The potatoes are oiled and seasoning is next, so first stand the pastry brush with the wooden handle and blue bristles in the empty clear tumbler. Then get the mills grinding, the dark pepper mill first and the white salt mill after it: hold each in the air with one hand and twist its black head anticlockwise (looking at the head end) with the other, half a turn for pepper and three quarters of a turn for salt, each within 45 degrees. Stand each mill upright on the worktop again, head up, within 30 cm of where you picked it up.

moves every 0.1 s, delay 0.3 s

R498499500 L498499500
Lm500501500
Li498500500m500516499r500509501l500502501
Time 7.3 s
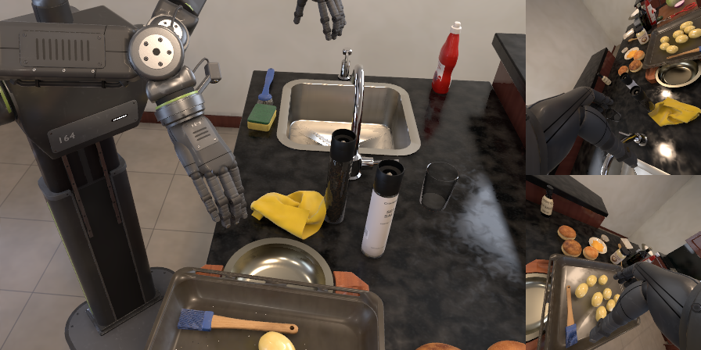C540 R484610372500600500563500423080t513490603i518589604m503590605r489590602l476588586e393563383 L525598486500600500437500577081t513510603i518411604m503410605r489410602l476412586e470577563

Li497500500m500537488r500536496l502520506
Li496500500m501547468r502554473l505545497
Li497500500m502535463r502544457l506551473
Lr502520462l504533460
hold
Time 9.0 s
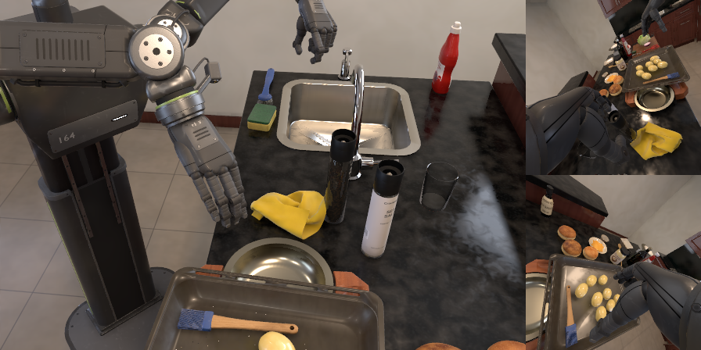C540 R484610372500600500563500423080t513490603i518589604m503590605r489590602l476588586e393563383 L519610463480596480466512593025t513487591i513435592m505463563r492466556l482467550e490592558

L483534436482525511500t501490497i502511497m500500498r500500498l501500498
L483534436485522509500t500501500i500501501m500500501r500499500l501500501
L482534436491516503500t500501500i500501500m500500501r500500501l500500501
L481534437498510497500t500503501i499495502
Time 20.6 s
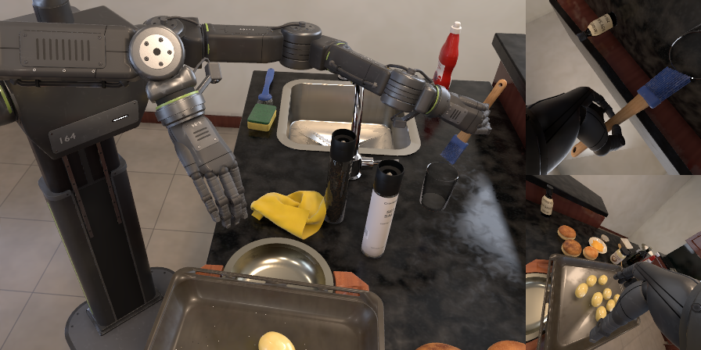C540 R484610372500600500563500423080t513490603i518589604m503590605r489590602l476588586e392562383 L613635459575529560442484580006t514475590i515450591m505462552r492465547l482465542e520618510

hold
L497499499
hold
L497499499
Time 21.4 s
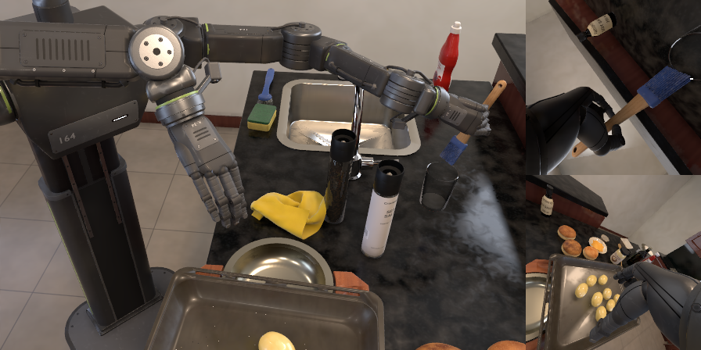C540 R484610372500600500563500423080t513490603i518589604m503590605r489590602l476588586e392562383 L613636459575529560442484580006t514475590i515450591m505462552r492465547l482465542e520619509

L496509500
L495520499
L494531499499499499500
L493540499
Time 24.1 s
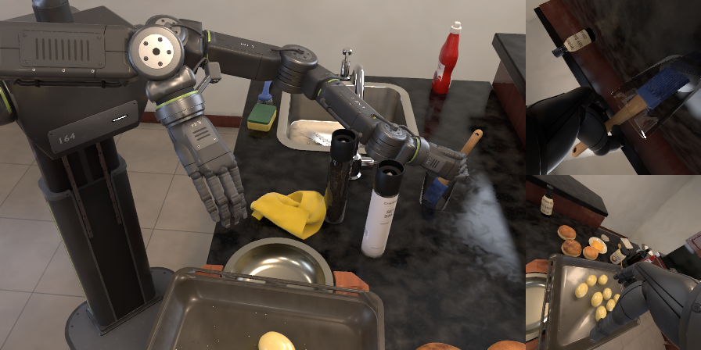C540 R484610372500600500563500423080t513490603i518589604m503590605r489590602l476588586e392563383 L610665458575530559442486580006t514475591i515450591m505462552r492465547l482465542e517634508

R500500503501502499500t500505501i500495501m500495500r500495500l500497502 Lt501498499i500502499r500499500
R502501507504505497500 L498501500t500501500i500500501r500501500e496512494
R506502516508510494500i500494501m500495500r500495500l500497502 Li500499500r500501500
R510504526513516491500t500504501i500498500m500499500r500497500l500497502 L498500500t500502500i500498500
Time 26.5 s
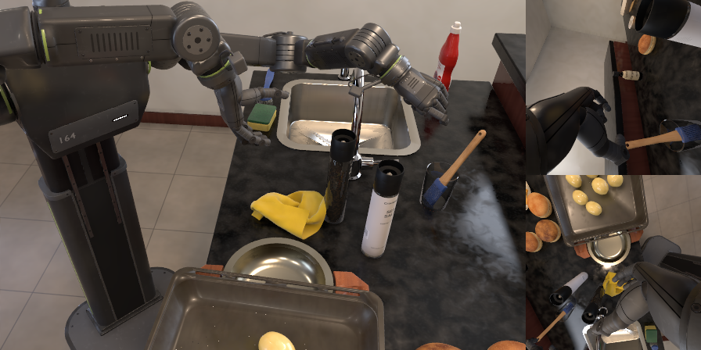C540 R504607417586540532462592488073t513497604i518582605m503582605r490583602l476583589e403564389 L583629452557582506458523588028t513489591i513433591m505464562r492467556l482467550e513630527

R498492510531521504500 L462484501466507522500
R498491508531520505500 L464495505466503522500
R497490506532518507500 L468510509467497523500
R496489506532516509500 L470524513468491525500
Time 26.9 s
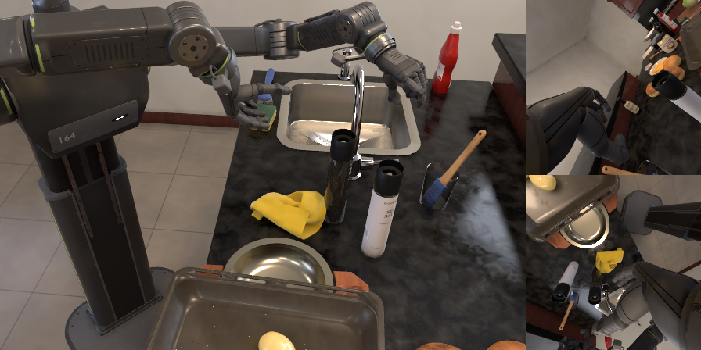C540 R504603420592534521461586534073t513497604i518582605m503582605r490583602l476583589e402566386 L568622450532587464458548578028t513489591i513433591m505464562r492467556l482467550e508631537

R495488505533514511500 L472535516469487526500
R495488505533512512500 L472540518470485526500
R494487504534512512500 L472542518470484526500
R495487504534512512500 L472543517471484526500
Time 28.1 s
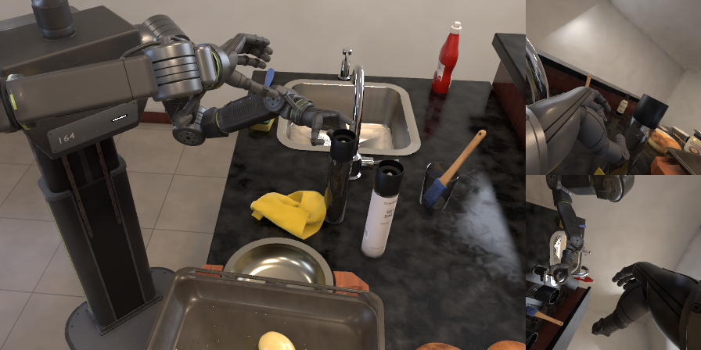C540 R501592425584548524485478596073t513497604i518582605m503582605r490583602l476583589e398580373 L537656463516518403403520487028t513489591i513433591m505463562r492467556l482467550e444685526

Le497499501
hold
hold
hold
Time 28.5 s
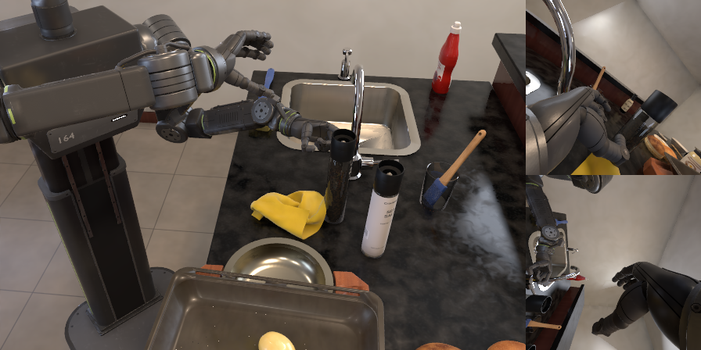C540 R500591425583549527489468594073t513497604i518582605m503582605r490583602l476583589e397582372 L535659464520510402402510481028t513489591i513433591m505463562r492467556l482467550e438684527

L498499500
hold
R497499501
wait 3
R498499500
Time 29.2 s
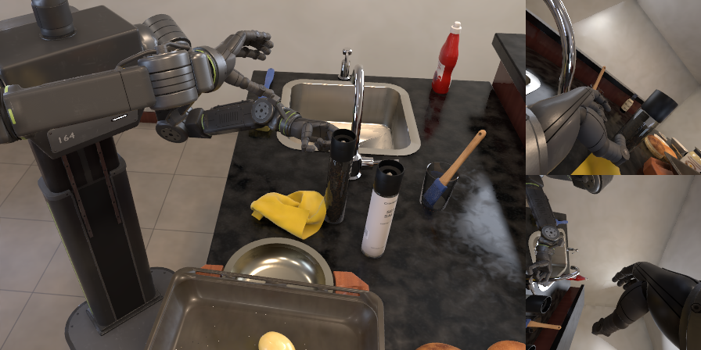C540 R500591425583549527488468594073t513497604i518582605m503582605r490583602l476583589e397581372 L535659464519510402402510482028t513489591i513433591m505463562r492467556l482467550e438684527

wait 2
Lt500501503i500497505m500500504r500500501
Lt501507509i501490511m499498517r500501511l501502504
Lt501514512i502483512m498480535r498491533l500499522
Lt498518509i503485508m498454538r497466544l497480539
Lt499514504i504490502m499455525r496446534l493450533
Li503496500m500466507r499458515l494447513
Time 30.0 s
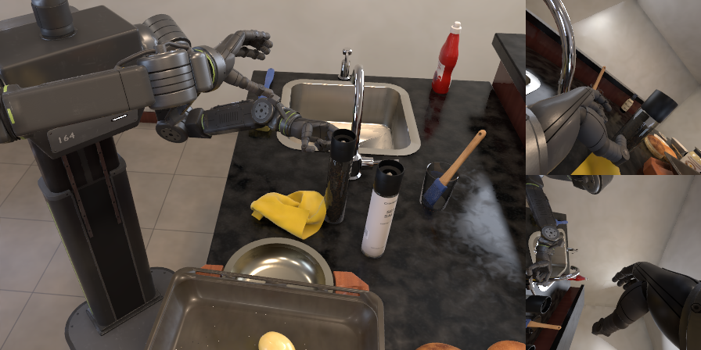C540 R500591425583549527488468594073t513497604i518582605m503582605r490583602l476583589e397581372 L535659464519510402402510482036t514493597i513425600m505464573r492468562l483469552e438684527

Lm500484500r501479501l496465497
Lm500493499r501489498l500488495
Lt500501500l500496498
L499499499t500498501i500503501m500502500r500500499l501500500
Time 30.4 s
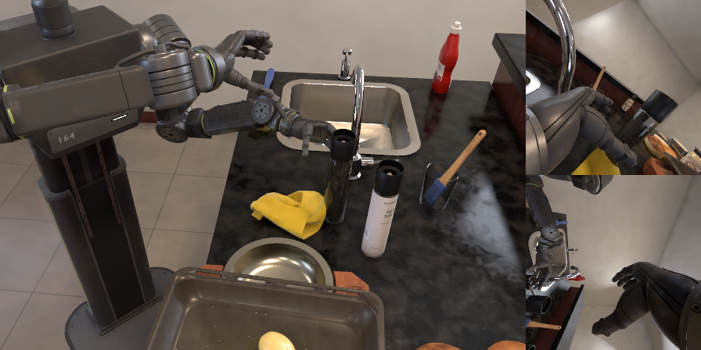C540 R500591425583549527488468594073t513497604i518582605m503582605r490583602l476583589e397581372 L535659464519510402402510482081t513510604i517412605m503415606r489419604l476420590e438684527

L500500495499499500500t500496501i500505501m500505500l500501501e503501499
L502501489498499500500t500495501m500505500e506502497
L504502479497500499500t499495500i500505500m500505500r500504500l500502501e511503495
L506503470496501499500t499494500i500505500m500505500r500504500l500503502e516504492
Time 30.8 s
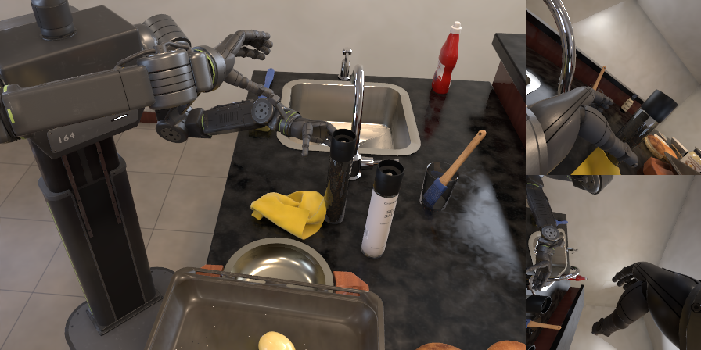C540 R500591425583549527488468594073t513497604i518582605m503582605r490583602l476583589e397581372 L535659464520510402402510481081t513509604i517413605m503412605r489413602l477414587e438684527

L507503465496500499500i500505500m500505500r500504500e518505488
L506503464497500499500t500495500i500505500m500505500r500504500l500503501e516507480
L505501465498500499500t500495500i500505500m500505500r500504500l500504502
L505501467t500495500i500505500m500505500r500504500l500505502
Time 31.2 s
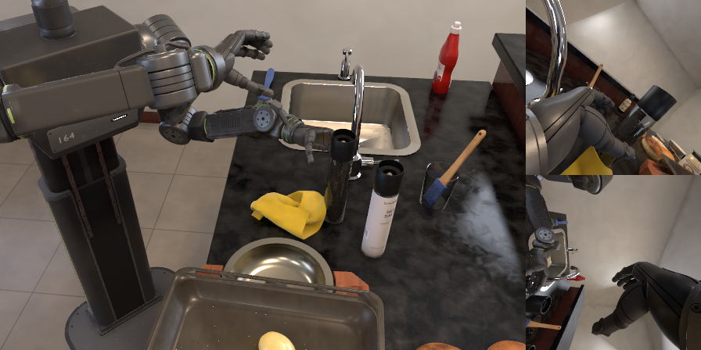C540 R500591425583549527488468594073t513497604i518582605m503582605r490583602l476583589e397581372 L537660456520506402402510481070t513502604i517420605m503419605r489419602l476417588e443685525

L504500474t500495500i500505500m500505500r500505500l500506502
L502499481t500495500i500505500m500505500r500505500e506503482
L500499490t500495500i500505500m500505500r500505500l500506500
R498499501 Lt500495500i500505500m500505500r500505500
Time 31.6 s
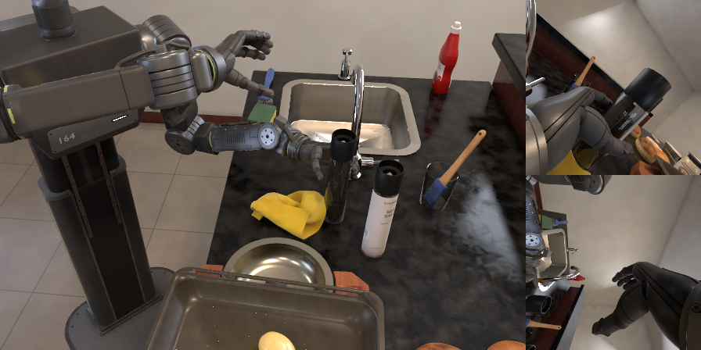C540 R500591425583549527488468594073t513497604i518582605m503582605r490583602l476583589e397581372 L540661443520503402402511481058t512496604i517426605m503425605r489423602l477423591e447688514

Lt500495500i500505500m500505500r500505500l500503499
Lt500496500i500505500m500505500r500505500l500505500
Lt500496500i500505500m500505500r500505500l500506500
Lt500496500i500505500m500505500r500505500l500506500
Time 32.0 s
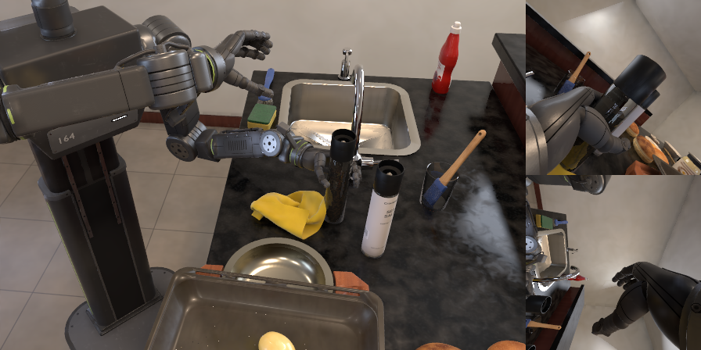C540 R500591425583549527488468594073t513497604i518582605m503582605r490583602l476583589e397581372 L541661439520503402402511481046t512490604i517432605m503431605r489430602l477430592e448688512

Lt500496500i500505500m500505500r500505500l500505500
Lt500496500i500505500m500505500r500505500l500505500
Lt500496500i500505500m500505500r500505500l500501500
Lt500496500i500505500m500505500r500505500
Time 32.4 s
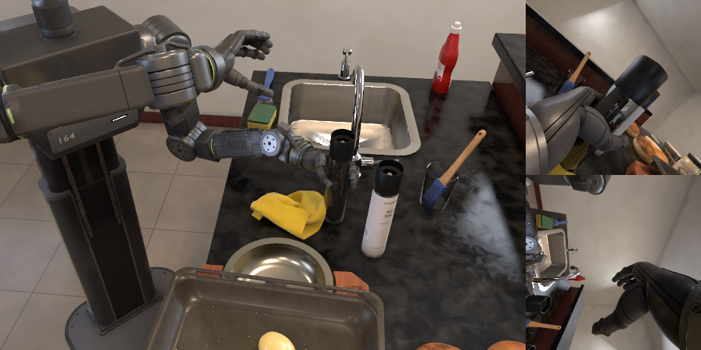C540 R500591425583549527488468594073t513497604i518582605m503582605r490583602l476583589e397581372 L541661439520503402402511481035t512486604i517438605m503437605r489436602l477437591e448688513

Lt500496500i500505500m500505500r500505500
Lt500496500i500501500m500505500r500505500
Lt500501500m500505500r500506500
Lm500505500r500506500
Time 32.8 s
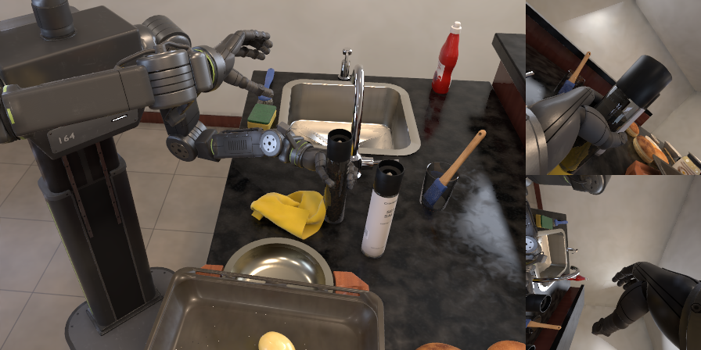C540 R500591425583549527488468594073t513497604i518582605m503582605r490583602l476583589e397581372 L541661439520503402402511481025t513481604i517444606m503443605r489442602l477439592e448688513

Lm500505500r500506500
Lm500505500r500506500
Lm500505500r500501500
Lm500505500
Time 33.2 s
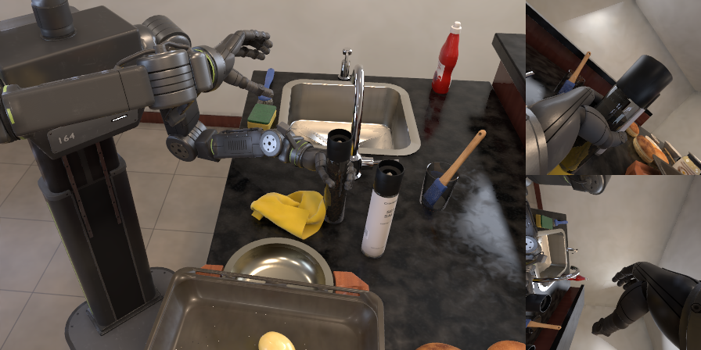C540 R500591425583549527488468594073t513497604i518582605m503582605r490583602l476583589e397581372 L541661439520503402402510481023t512482605i517444606m503449605r489449602l477438592e448688512

Lt500498500i500501500r500502499
Lt501485497i500507498m500502498r500503499l500501500
Lt503473492i500514496m500505496r501504498
Lt504466486i500517493m501508494r501506498l500502500
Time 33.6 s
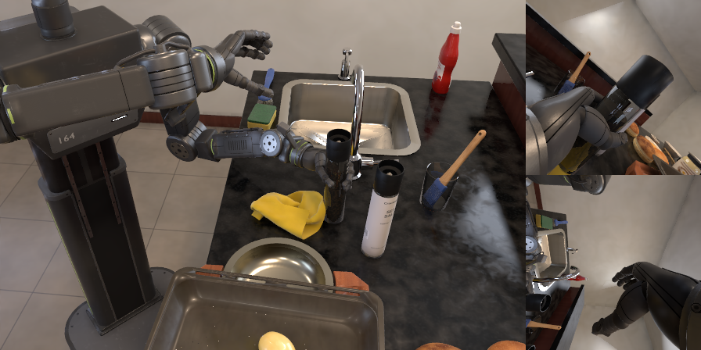C540 R500591425583549527488468594073t513497604i518582605m503582605r490583602l476583589e397581372 L541661439520503402402511481021t512483605i517444606m503454606r489450603l477438592e448688513

Lt503471488l500502500
Lt502474490m500507497r500506498l500502500
Lt501476491i499513496r501507497l501502500
hold
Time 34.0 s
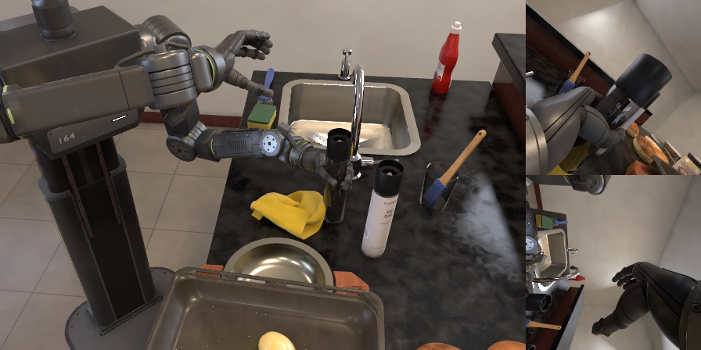C540 R500591425583549527488468594073t513497604i518582605m503582605r490583602l476583589e397581372 L541661439520503402402510481009t514474602i518449604m504457603r490452602l477440592e448688513

L499499501
Lr500504498
hold
hold
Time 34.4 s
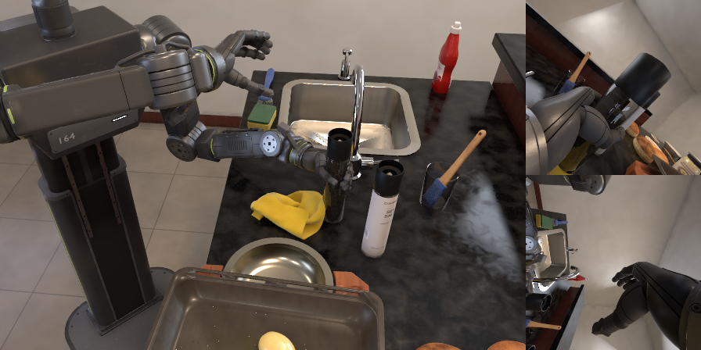C540 R500591425583549527488468594073t513497604i518582605m503582605r490583602l476583589e397581372 L541661439520503402402510481009t514475603i518449604m503457603r490453601l477441592e448688513

L499494501
L499487501e505500500
L498476501501500499500e511499504
L496467503502501496500e518497510
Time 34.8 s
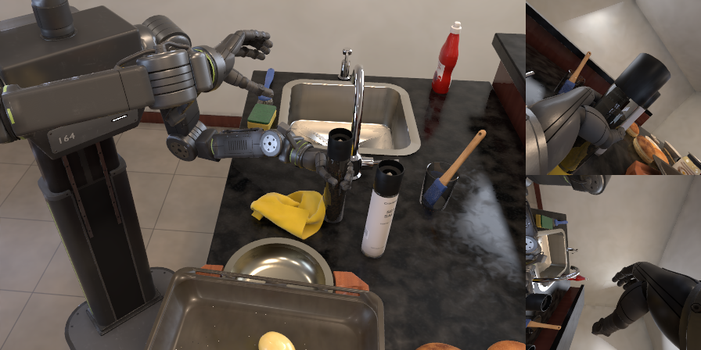C540 R500591425583549527488468594073t513497604i518582605m503582605r490583602l476583589e397581372 L541661439520503402402510481009t514475603i518449604m503457603r489453601l477441592e448688513

L492458507505502489500e521493520
L488453511508503481500e524488531
L484450516512505472500t500475490m501505498r501503499e528480547
L480449519515506467500e532471559
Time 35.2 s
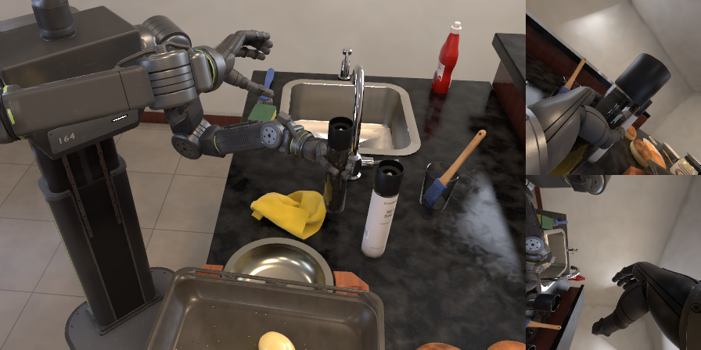C540 R500591425583549527488468594073t513497604i518582605m503582605r490583602l476583589e397581372 L540651440519505402403516482009t514475603i518449604m503457603r489453601l477441592e453687516

L479449519516507464500
L479449514516508464500
L482452498516509467500
L487456479516510471500
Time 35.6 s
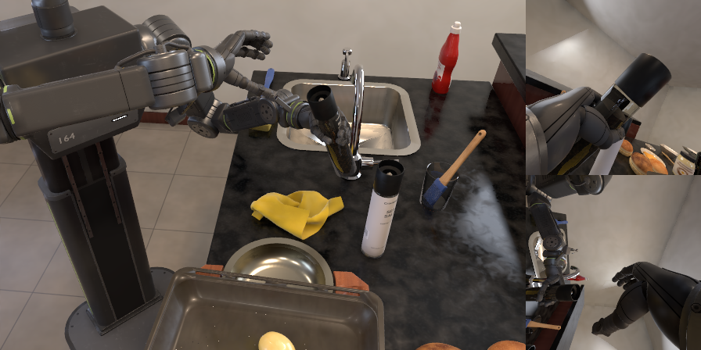C540 R500591425583549527488468594073t513497604i518582605m503582605r490583602l476583589e397581372 L534633447517515403416553494009t513475602i518449604m503457603r490452601l477441592e463678536

L494462460515510476500
L499467450514509481500
L501475456511507487500
L501482469508505491500
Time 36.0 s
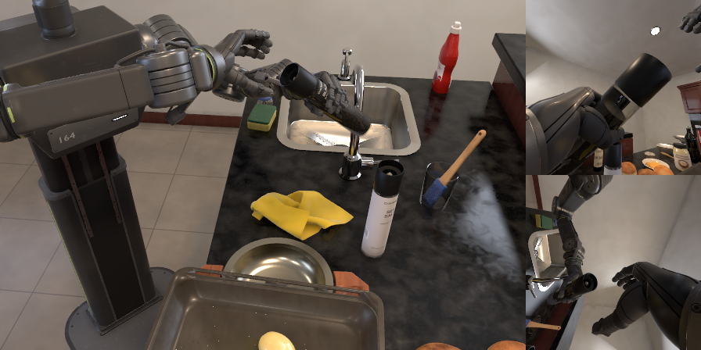C540 R500591425583549527488468594073t513497604i518582605m503582605r490583602l476583589e397582372 L529618442513529405442580516009t513475602i518449604m503457603r490452601l477441592e483660546

L499489485
hold
hold
hold
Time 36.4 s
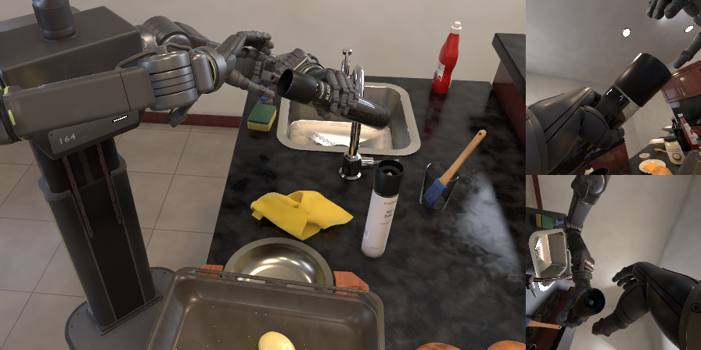C540 R500591425583549527488468594073t513497604i518582605m503582605r490583602l476583589e397581372 L530611428511538408454584529009t513475602i518449604m503457603r490452601l477441592e498649540

hold
hold
hold
L498499500
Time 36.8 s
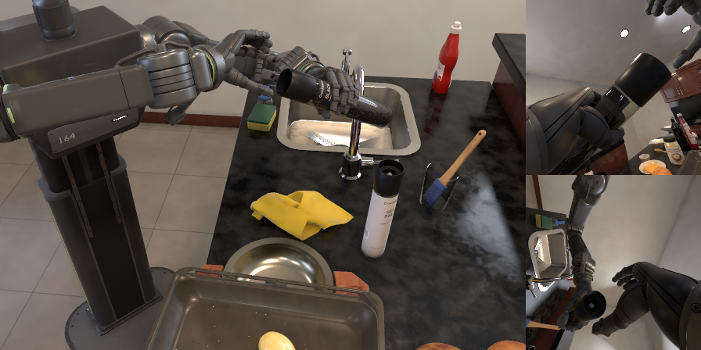C540 R500591425583549527488468594073t513497604i518582605m503582605r490583602l476583589e397581372 L530611428511538408454584529009t513475602i518449604m503457603r490452601l477441592e498649540

L498499500501500499500
L498499500
hold
hold
R501502503500501499500t500507500i500494500m500495500r500495500l500498501
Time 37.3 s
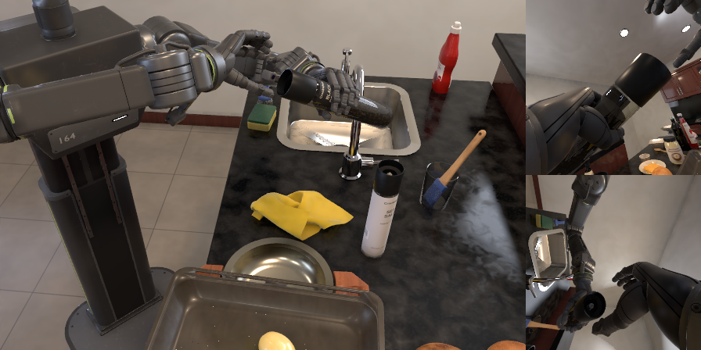C540 R500591425583549527488468594073t513497604i518582605m503582605r490583602l476583589e397581372 L530611428511538408454584529009t513475602i518449604m503457603r490452601l477441592e499648540

R504506505
R510511509500502498500t500506500i500495500m500495500r500495500l501497501
R516515510500502498500t500506500i500495500m500495500r500495500l501496502
R520516510t500506500i500494500m500495500r500495500
R521515509t500506500m500495500r500495500l500495502 Lt501476491r500503500l500502500
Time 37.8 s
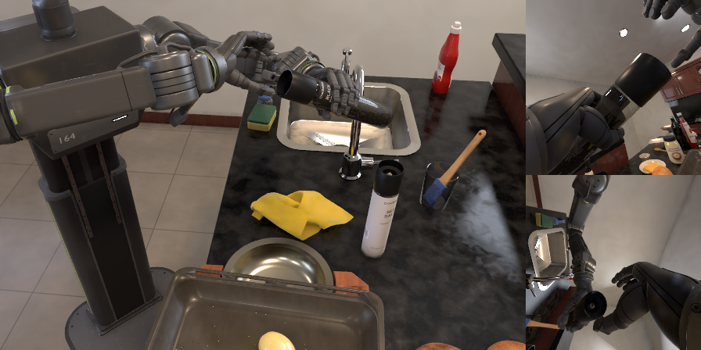C540 R501593426584548526489468594062t513503604i518577605m503578605r490579602l476581589e399583372 L530611428511538408455584529009t513475602i518449604m503457603r490452601l477441592e499648540

R517511507t500505500i500495500m500495500r500495500l500492501
R510506505t500500501i500495500m500495500r500495500
R503502503t500499500i500495500m500495500r500495500 Li499512496m501505498r500505498
Ri500495500m500495500r500495500l500496500
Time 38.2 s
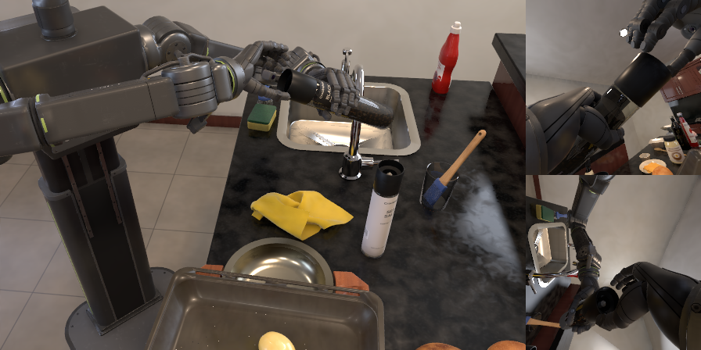C540 R509598430585547525490468594051t512507604i517571605m503572605r490573602l477576591e406587375 L530611428511538408454584529009t513475602i518449603m503457603r490452602l477441592e499648540

Rt500499500i500495500m500495500r500495500l500495500
Ri500495500m500495500r500495500l500495500
R499500500i500495500m500495500r500495500l500496500 Lm500504498l500502499
Ri500501500m500495500r500495500l500495500
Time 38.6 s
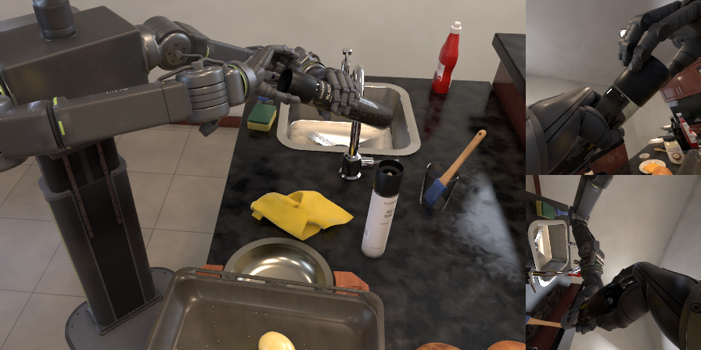C540 R511600430585547525490468594047t512505604i517564605m504566605r490567602l477568592e407587376 L530611428511538408455584529009t513475602i517449603m504457604r489452601l477441592e499648540

Rt501507500i500498499m500499499r500494500l500495500
Rt502521498i500491498m500497498l500496500
Rt503534494i500484496m500493497
Rt503536492i499482495m500490497
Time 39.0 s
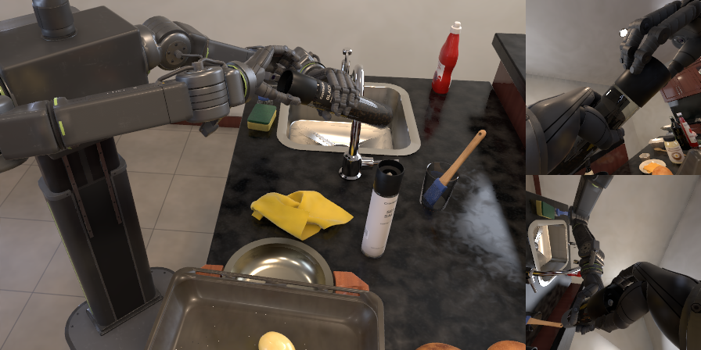C540 R512600430585547525490468594046t512503605i518562605m503562606r490560602l477562592e407587376 L530611428511538408455584530009t513475602i517449603m504457603r489453601l477442591e499648540

R498499501497498499500t503536491i499479494m500487497r500498500l500498500
R498499501492495497500r500494498l500497500
R498500500480489494500t503531493i499480495m501488497
R497500499468483490500t501525496i500484497m501490498r500496499 Lm500503499l501502500
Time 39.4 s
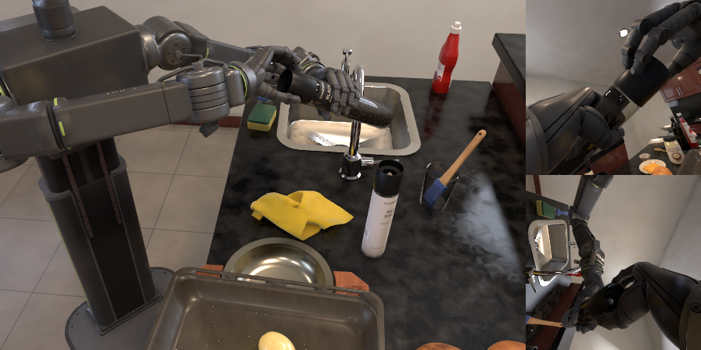C540 R512600430585547525490469594042t512508604i518562605m503563605r490558602l477559592e408587376 L530611428511538408455584530009t513475602i517449603m504457603r489453601l477442591e499648540

R497500499458477488500t500527495i500483496r501498500
R498500499453474486500t500531494i500481495m501490497e518481529
R498500499450473486500t500534492i499479494m501488496r501497499e518485530
R499500498449473485500t500536491
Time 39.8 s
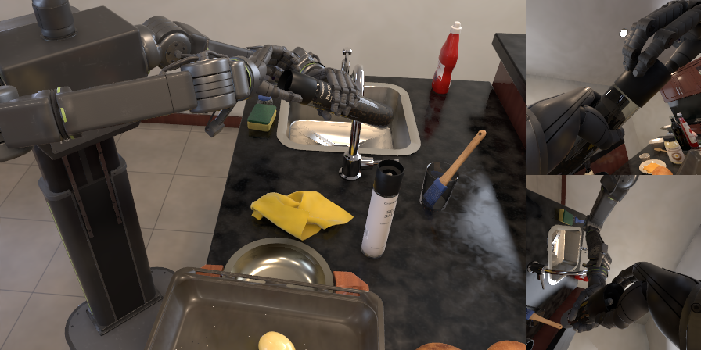C540 R512600430585546525473497596042t514507604i518561606m503562605r489555602l477556592e411582382 L530611428511538408455584529010t513475602i517449603m504457604r489453601l477441591e499648540

R499499497448473485500
R499498497448473485500
R499498498448473485500
R499497499449473485500e499481522
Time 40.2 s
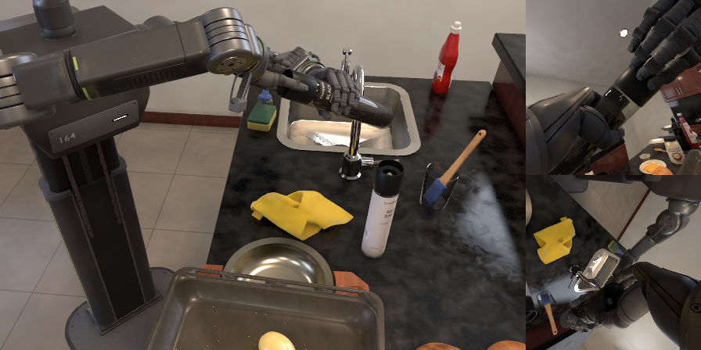C540 R512600430585546526450557565041t514507604i518561606m503562605r490555602l477556592e416575392 L530611428511538408455584529010t513475602i517449603m504457604r489453601l477442591e499648540

R499497499449473485500
R500497499449473484500t499536491i499479493e496487511
R500497499449473484500e495491505 Lt500476492m500504499
R499496500449472485500e497497499
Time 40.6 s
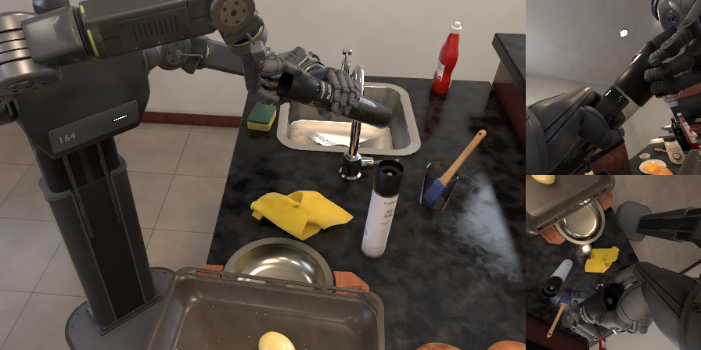C540 R512600429585547525452588499041t514508604i518561606m503562605r490555602l477556592e415567400 L530611428511538408454584529010t513475602i517449603m504457604r489453601l477442591e499648540

R499496501450473485500e497499496
R499496502452474485500e498503492
R499496502461478487500e499505491
R499497502472484491500e499503494
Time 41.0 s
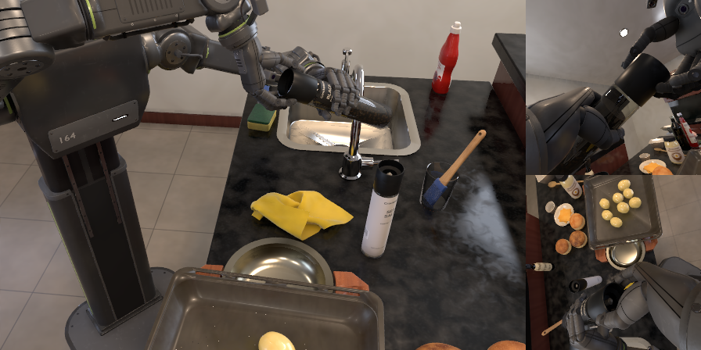C540 R512600428585547525480571433041t512507604i518561605m503562605r490555602l477556592e413565401 L530611428511538408454584529010t513475603i517449603m504456604r489453601l477442591e499648540

R498498502485491495500
Rt500532493i499481495r500498500
Rt501536491i499479493r500497499
hold
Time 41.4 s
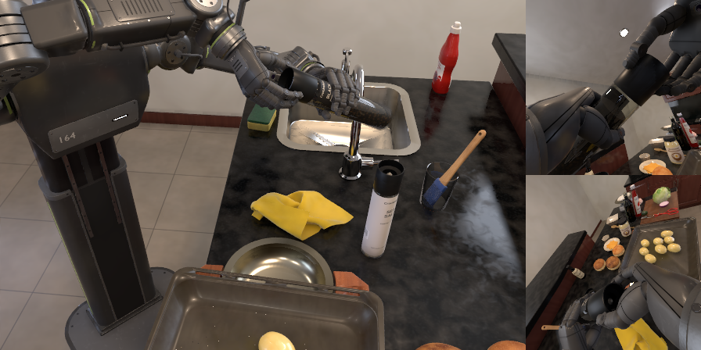C540 R513599428585547524508534406041t512508604i518561605m503562605r490555602l477556592e412565398 L530611428511538408454584529010t513475603i517449603m504456604r489453601l477442591e499648540

hold
Rt500527495i499484496m501490497r500498500
Rt500509499i499494499m500497499r500499500
Rt500499500i500501500m500501500r500501500l500501500 Li500511497m500505497r501503499
Rt500499500i500501500m500501500r500501500l500502500
Rt500498500i500501500m500501500r500502500l500503500
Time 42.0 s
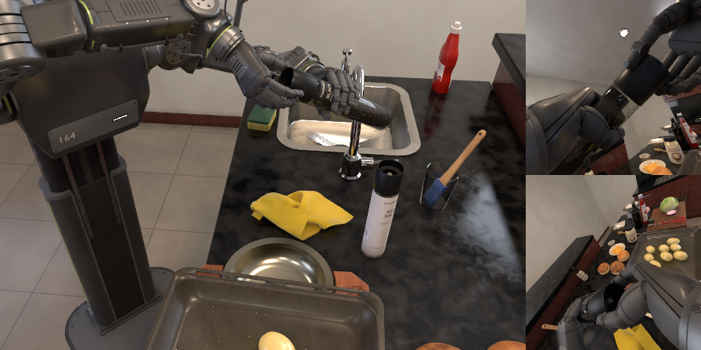C540 R513599429585547524510532406042t512507604i518562606m503563605r489556602l477556592e412565398 L530611428511538408454584529010t513475603i517449603m504456604r489453601l477442591e499648540

Rt500498500i500502500m500502500r500503500l500503500
Rt500496500i500506500m500506500r500508500l500507500
Rt501494499i500513499m500512499r500516500l500516500
Rt501491500i500517499m500516499r501523499l500518498
Rt501494500r501517499l501514497
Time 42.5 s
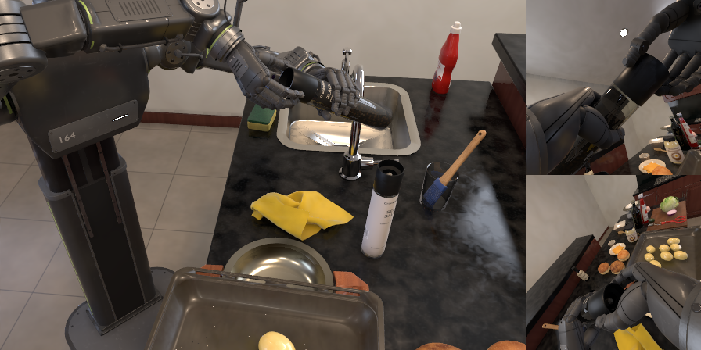C540 R513599429585547525510532406049t512504604i518565606m503566606r489559602l477559592e412565398 L530611428511538408454584529010t513475603i517449604m504457604r490453601l477442591e499648540

Ri499506500m500506500r500510500l500509497
hold
hold
Ri500499500
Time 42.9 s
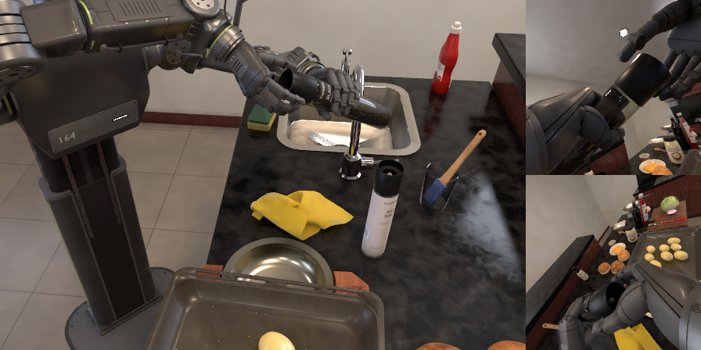C540 R513599429585546525510532406074t512496604i518582605m503582605r490581602l477577591e412565398 L530611428511538408454584529010t513476603i517449604m504457604r490453601l477442591e499648540

Lt499476491i500512496m500503499
hold
R497498500
R493496499
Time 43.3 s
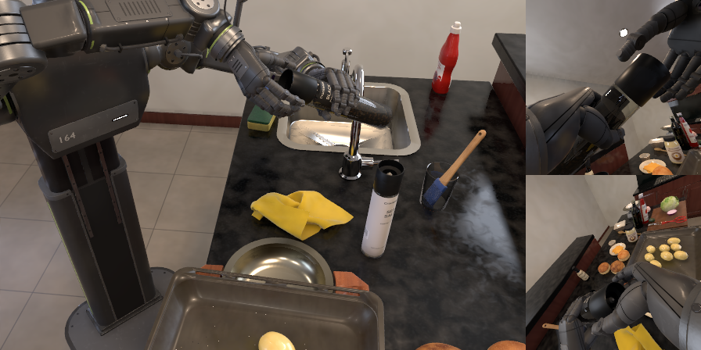C540 R513599429585546525510532406074t513496604i517582605m503582605r489583602l476583588e412565398 L530611428511538408455584529010t513475603i517449604m504457604r490453601l477442591e499648540

R488494497
R479489494
R471485492
R466481491
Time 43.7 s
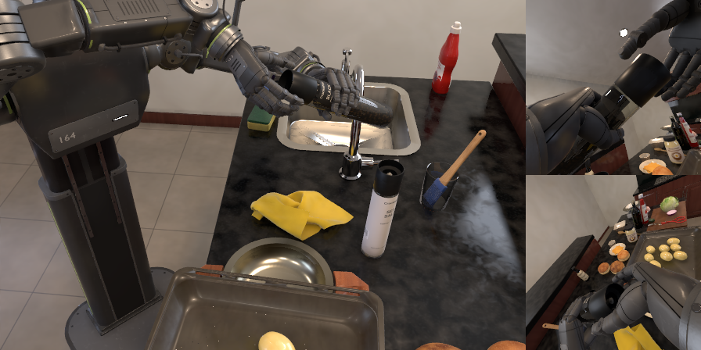C540 R511598428585546525510532406074t513496604i517582605m503582605r489583602l476583588e411565397 L530611428511538408454584529010t512475602i517449603m503457604r490453601l477442591e499648540

R465481491e470485490
R471485492e473484496
R480489495e480486500
R489494498e490492501
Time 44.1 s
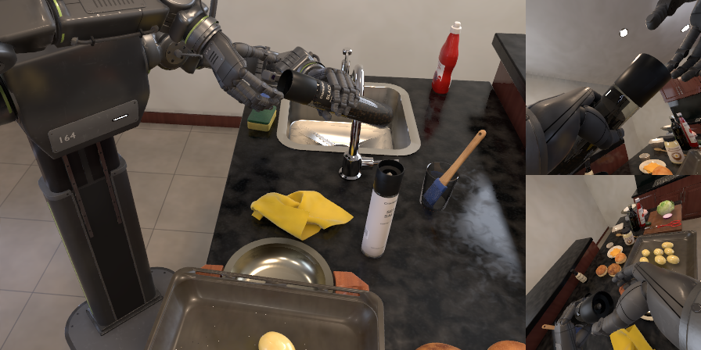C540 R500592425585546525510532406074t513496604i517582605m503582605r489583602l476583588e401560392 L530611428511538408455584530010t512475602i517449603m503457604r490453601l477442591e499648540

Lt501476492i500511497m500505498
hold
hold
hold
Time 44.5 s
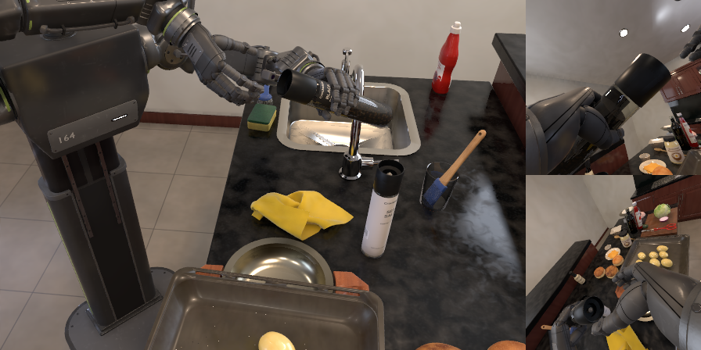C540 R496589424585546525510532406074t513496604i518582605m503582605r489583602l476583588e396557392 L530611428511538408455584529010t512475602i518449604m503457604r490453601l477442591e499648540

hold
L497498497499502500500
L496495491495507502500
L497491483490514504500e512493490
L503484480483517506500e517488485
